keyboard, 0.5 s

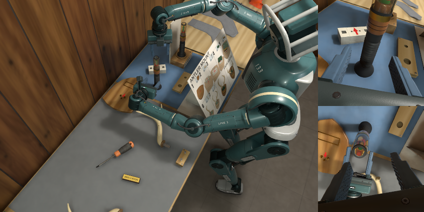R -7 916 966, 1 100 -1, 100 0 6, 60. L -49 1083 922, 36 33 87, 92 0 -38, 60. Base. Camera 1187, -1 82 58, 100 1 0

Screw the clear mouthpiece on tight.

R> d24 r16 s8 L> a9 r7 s21
